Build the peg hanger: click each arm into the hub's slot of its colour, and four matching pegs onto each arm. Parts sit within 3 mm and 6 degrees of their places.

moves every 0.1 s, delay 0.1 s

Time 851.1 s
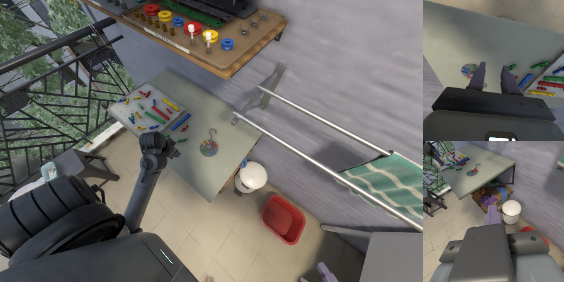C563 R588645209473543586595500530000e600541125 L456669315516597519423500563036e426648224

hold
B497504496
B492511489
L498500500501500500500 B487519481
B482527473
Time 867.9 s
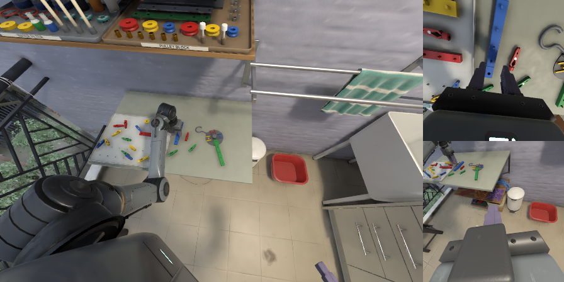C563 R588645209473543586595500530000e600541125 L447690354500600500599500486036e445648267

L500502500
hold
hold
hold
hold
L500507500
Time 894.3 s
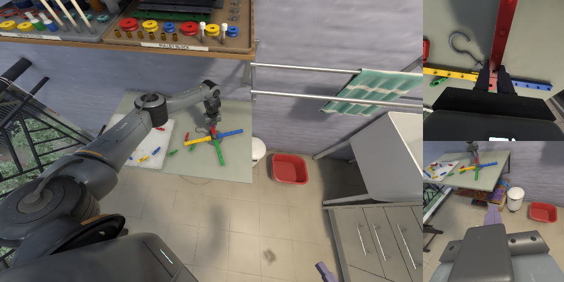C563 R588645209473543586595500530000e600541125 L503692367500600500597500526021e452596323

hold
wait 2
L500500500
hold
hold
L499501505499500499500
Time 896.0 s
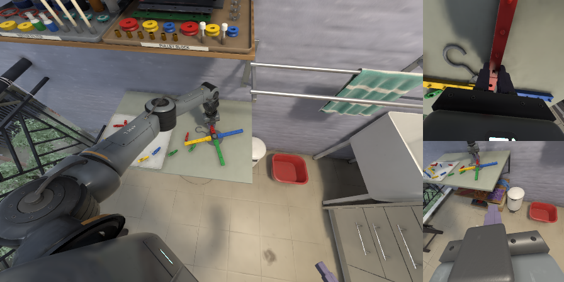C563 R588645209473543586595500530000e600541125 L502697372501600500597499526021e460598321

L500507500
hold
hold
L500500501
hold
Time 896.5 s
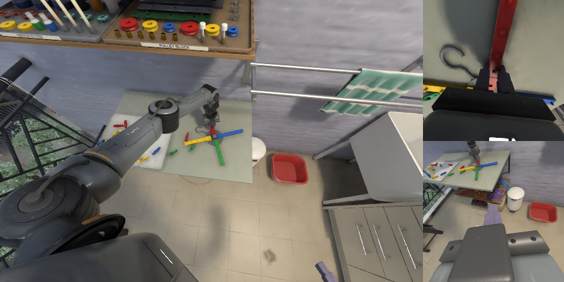C563 R588645209473543586595500530000e600541125 L502699372501600500597499526021e462598320

hold
L499508497
L497515494
L496518492
L495521490
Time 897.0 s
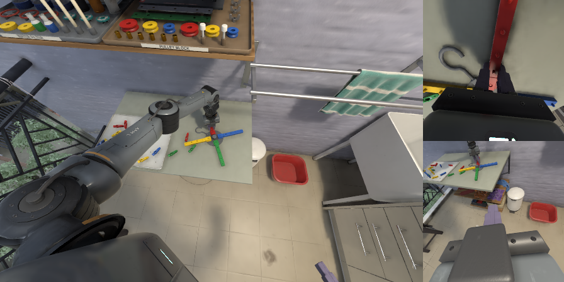C563 R588645210473543586595500530000e600542125 L502700372501600500597499526021e461599319

L495522489
L495520490499500500500
L497512494
L499504498
L500502499
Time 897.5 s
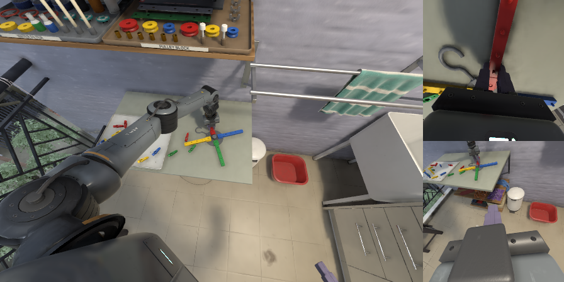C563 R588645209473543586595500530000e600541125 L502700372501600500597499526021e461599320

hold
hold
hold
L500500500500500500500
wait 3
L500500500500500500510
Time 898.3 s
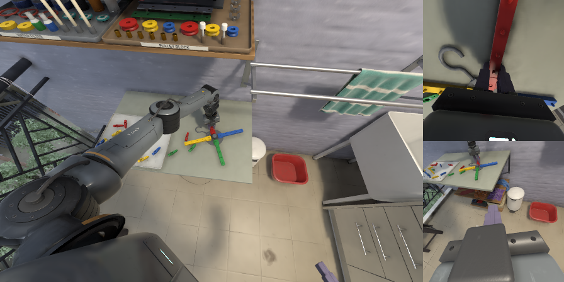C563 R588645209473543586595500530000e600541125 L502700372501600500597499526021e462599319

L500500500500500500507
hold
hold
hold
L500496499499500500500
L499490499
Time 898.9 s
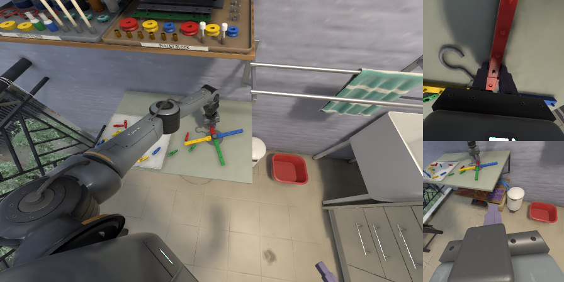C563 R588645209473543586595500530000e600541125 L502699372501600499597499526028e462598319

L495481499500499499500
L488473498500497499500
L475473497499494498500
L463477495499491496500
L448482492498488495500
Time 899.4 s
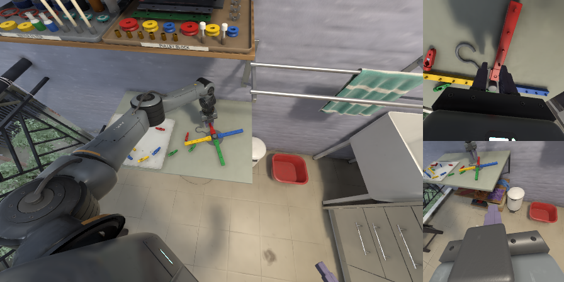C563 R588645209473543586595500530000e600541125 L494688371504600499595496532028e437594326

L437485489497485494500
L433488489497484494500
L431490489497484494500
L431493488496483493500
L431495489496483493500
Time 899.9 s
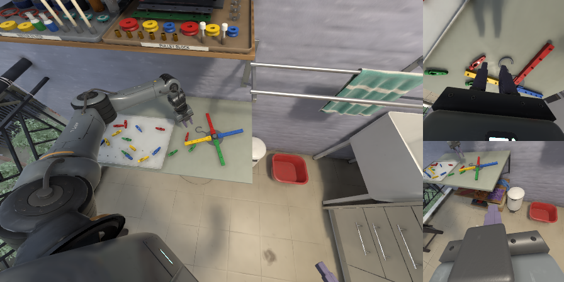C563 R588645209472543586595500530000e600541125 L459680366515599498580489558028e395587317

L431497489495483493500
L431498489495483493500
L430499489495484494500
L430501489494484494500
L431502489494483493500
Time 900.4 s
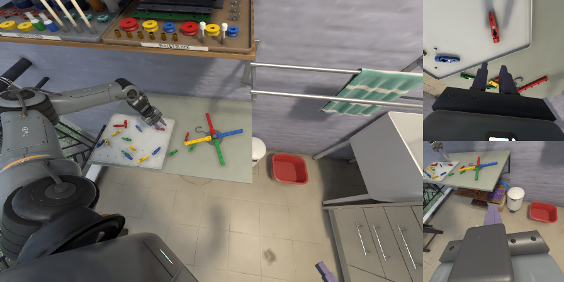C563 R588645209472543586595500530000e600541125 L421679359528596496556487582028e374570304

L430504488494483494500
L430506488493484494500
L431508489492484494500
L437511490493485494500
L445514490494487495500
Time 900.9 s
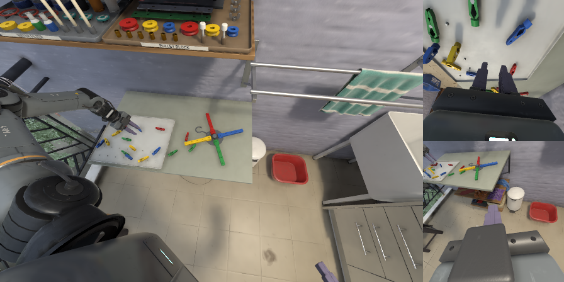C563 R588645209473543586595500530000e600541125 L379683353542591495523495597028e370566299

L460516491495490496500
L475516494496493497500
L489514497498496499500
L497510499
hold
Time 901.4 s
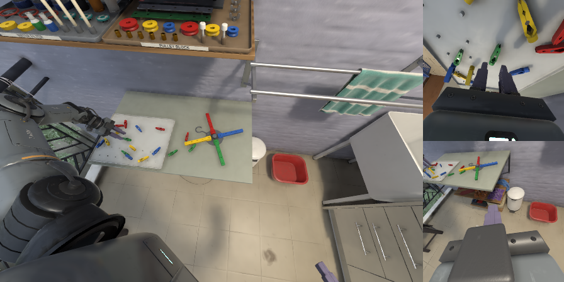C563 R588645209473543586595500530000e600541125 L366690350547588494512500599028e372574301

L500502500500500500500
hold
L500500500
hold
hold
L503505500
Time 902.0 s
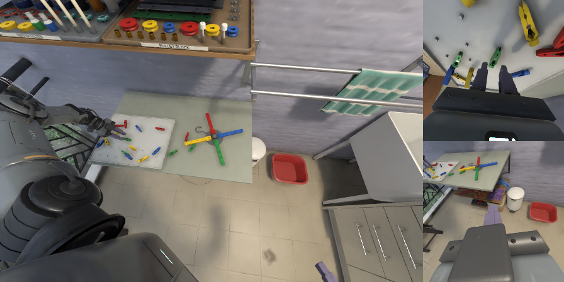C563 R588645209473543586595500530000e600541125 L366691350547588494512500599028e372575301

L506511500
L507515499
L507514499
L504510499
L502505500
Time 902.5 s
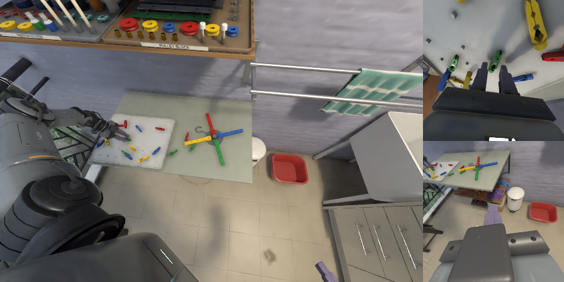C563 R588645209473543586595500530000e600541125 L369697349547588494512500599028e373580302

L501502500
hold
hold
hold
L500500500500500500472
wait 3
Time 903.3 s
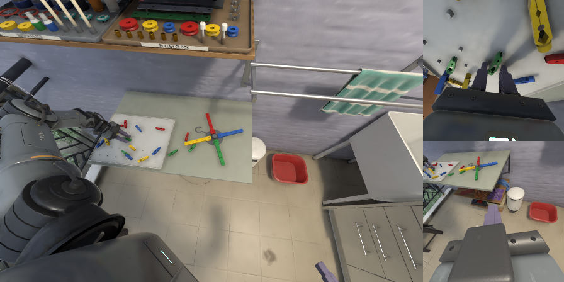C563 R588645209473543586595500530000e600541125 L370698349547588494512500599024e373580302

hold
hold
L500495501
L500486500
L510476499504505498500
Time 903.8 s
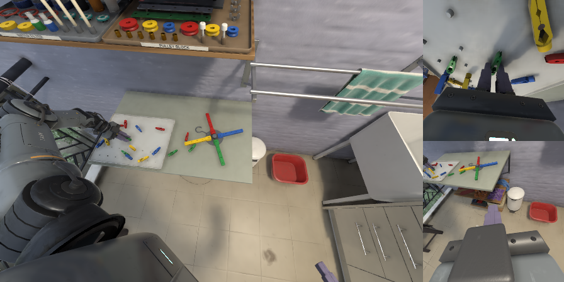C563 R588645209473543586595500530000e600541125 L370696349547588494512500599015e373577301

L529470498510513496500
L548470496516522493500e487465487
L564475493521529491500e490474487
L572480492525532490500
L575485493528533491500
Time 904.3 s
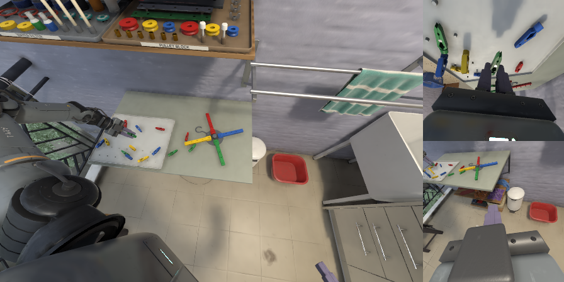C563 R588645209473543586595500530000e600541125 L393682347555584500545471584015e367561295

L576489493529532492500
L576491492530531492500
L576493492532531492500
L576495493534529493500
L575497493535528494500
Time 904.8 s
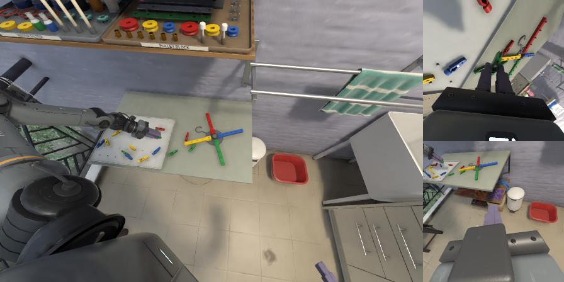C563 R588645209473543586595500530000e600541125 L439676343570571509570429508015e369563297

L575498492535527496500
L575500493536525496500
L575501493537524497500
L575504492539523498500
L574507493539522498500
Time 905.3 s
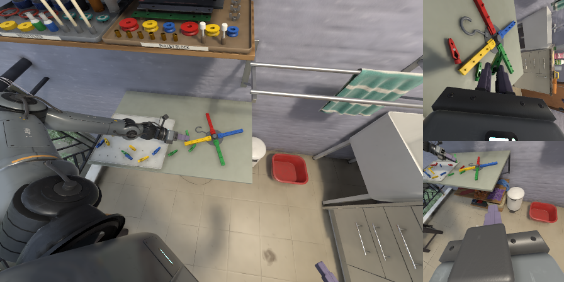C563 R588645209473543586595500530000e600541125 L481677339581557517551448431015e377581305

L570510493537520499500e534545515
L562513494534516500500e537541513
L547517495527512500500
L529522496517507500500
L514520498509503500500
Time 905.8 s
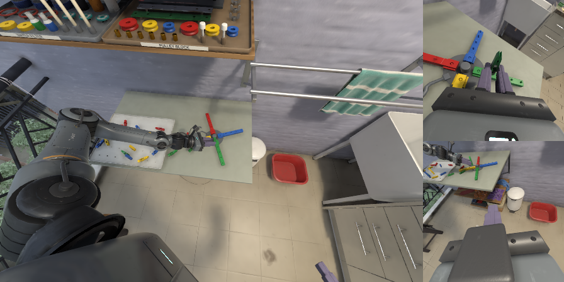C563 R588645209473543586595500530000e600541125 L511685336587545522528495404015e395602311

L504514500
L500507500
L499503501500500500500
hold
hold
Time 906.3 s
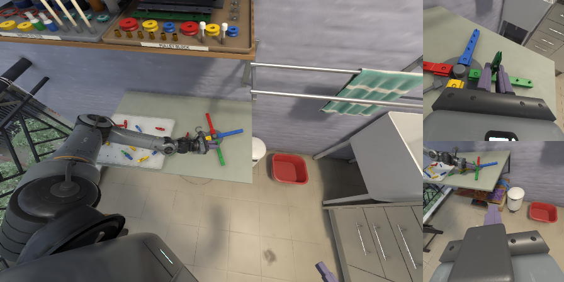C563 R588645209473543586595500530000e600541125 L512689336587544523527498404015e398606310

hold
hold
L500502499497500499500
L500504498495499499500
L500506499
L500506500
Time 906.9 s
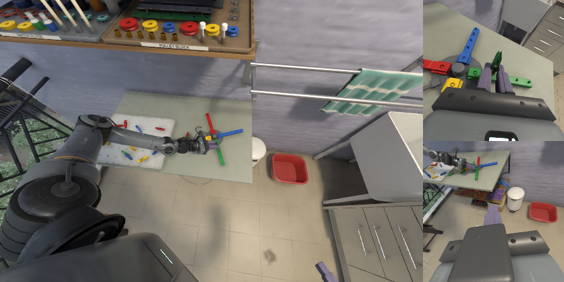C563 R588645209473543586595500530000e600541125 L512690335587544522527493404015e398607310

L499505500
L499503500
L500502499
hold
hold
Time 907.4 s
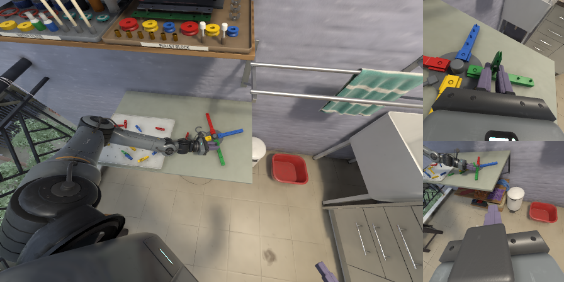C563 R588645209473543586595500530000e600541125 L512692335587544522528493404015e398607310

L499507500
L499513500
L499514499499500500500
L498516499
L498516499
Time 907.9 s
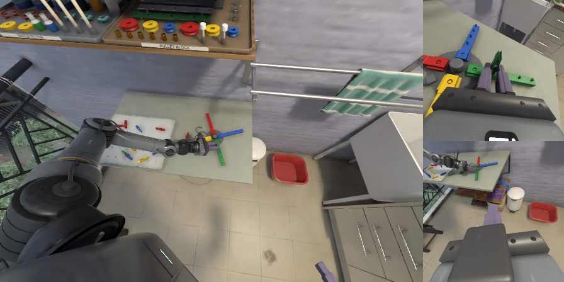C563 R588645209473543586595500530000e601542125 L512693335589540521527492404015e400610309

L498515499
L498509499
L499502499
L499501499
hold
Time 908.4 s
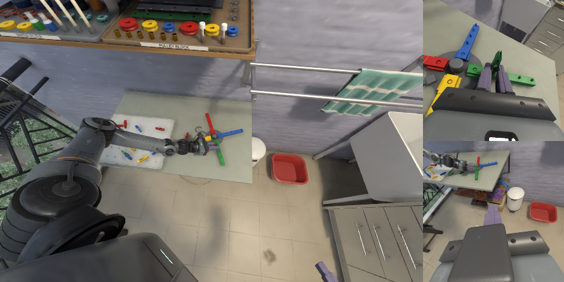C563 R588645209473543586595500530000e600541125 L512693335588543522527493404015e399609309

hold
L499501499500500501510
L499501499500500501509
hold
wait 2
L501499501
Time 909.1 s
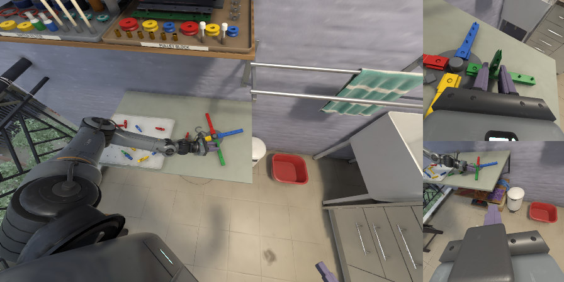C563 R588645209473543586595500530000e600541125 L512693335587544522527493404024e399608310

L499498501
L493496498
L483492496498499500500
L468483495492497501500
L454476495486495501500
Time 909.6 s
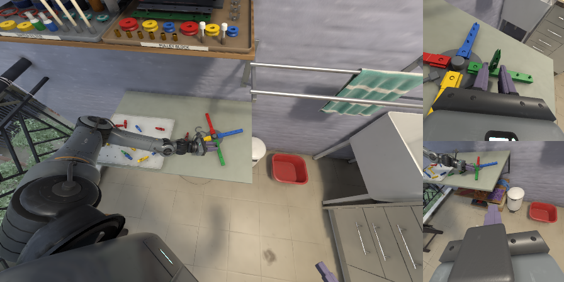C563 R588645209473543586595500530000e600541125 L506690334587545521528490405024e392602309

L441477495477492502500
L434481494470490503500
L432485495467487504500
L430489495465485505500
L429492495465483506500
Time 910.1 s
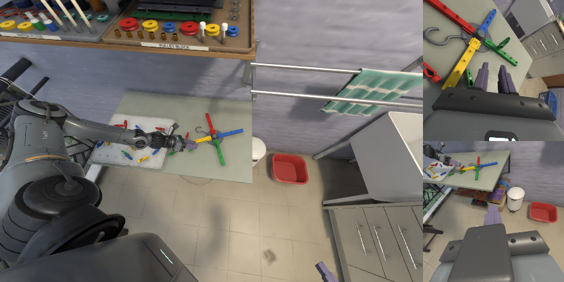C563 R588645209472543586595500530000e600541125 L472680331580558512547449428024e373575303

L428494496465482507500
L427496496466480509500
L427497497467479510500e490470485
L428498496467478511500e492478486
L428499496468476513500
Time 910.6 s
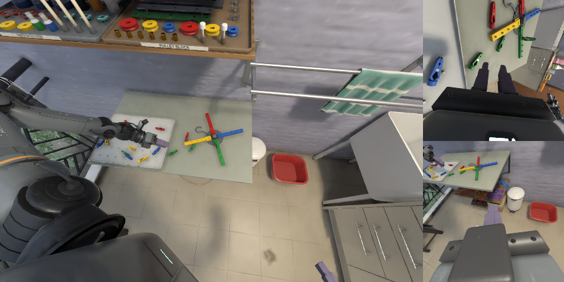C563 R588645209472543586595500530000e600542125 L432677329568573497573432493024e367557294

L427501496469475515500
L427503497471474516500
L427506497472473517500
L429509497474473517500
L436514497478475517500
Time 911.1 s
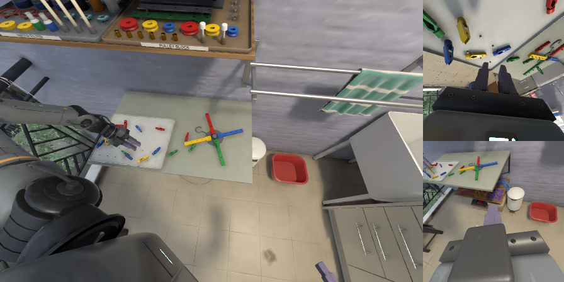C563 R588645209473543586595500530000e600541125 L392678327550585482573470561024e367553293

L445519497482478515500
L465524498488486510500
L483525499495494506500
L495520500499498503500
L499512500
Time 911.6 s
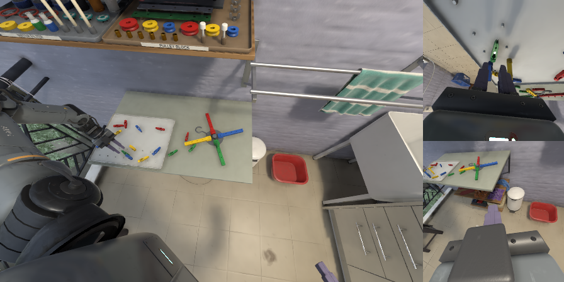C563 R588645209473543586595500530000e600541125 L371688325540588474555500584024e369564298

L500505500
hold
hold
hold
hold
L503506500
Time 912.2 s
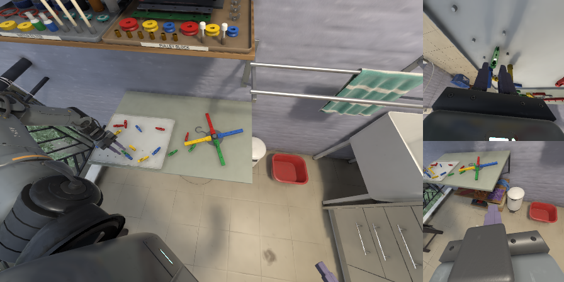C563 R588645209473543586595500530000e600541125 L371690325539588475555500584024e369565298

L506512499
L508515498499500500500
L507514497
L504510498
L502506498
